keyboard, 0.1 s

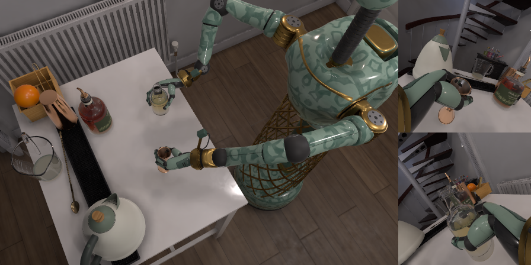R -118 977 550, -32 26 -91, -94 1 33, 41, tips 12 14 103, 17 66 104, 3 68 105. L -101 953 372, -64 44 63, 70 0 72, 0, tips 12 -33 103, 18 -48 104, 4 -44 104. Camera 1084, 2 91 42, 100 -2 0

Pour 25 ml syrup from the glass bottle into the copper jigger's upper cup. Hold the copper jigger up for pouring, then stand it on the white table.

R> x15 L> x1
